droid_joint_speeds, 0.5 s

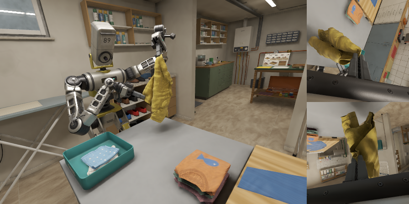R joints 44 18 -48 135 22 -83 30, 420 35 230, 70 58 -42, -66 75 -7, 2. L joints 121 47 -76 90 114 -80 -108, 476 135 457, 44 -55 -71, 15 -74 66, 3. Torso joints 336. Base. Camera 1044 -481 460, -69 66 -31, 71 70 -7

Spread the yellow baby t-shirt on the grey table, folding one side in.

[0.43, 0.07, 0.18, -0.08, 0.63, -0.49, -0.27, 1.00, 0.16, 0.06, -0.16, 0.23, -0.21, 0.03, 0.77, 1.00, 0.001, 0.000, 0.000, 0.000]
